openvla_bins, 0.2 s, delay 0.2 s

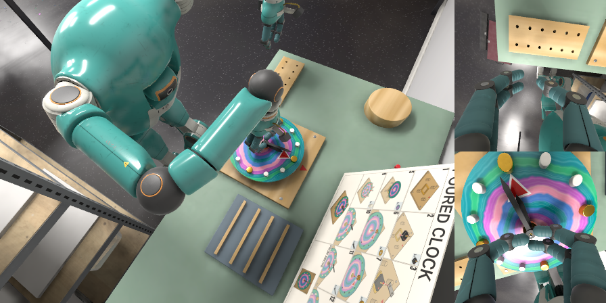R 106 -28 765, 11 46 88, -75 62 -23, 1, tips 0 -10 128, 12 12 129, -12 3 128. L 136 -346 835, 9 42 90, -46 82 -33, 20, tips 0 19 145, 12 -18 147, -12 -18 147. Base. Camera 1594, -10 -42 -90

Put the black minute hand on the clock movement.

128 126 123 128 128 128 0 128 128 128 128 129 129 128 128 128 128 128 128 128 128 128 41 128 128 128 128 128 128 128 128 128 128 128 128
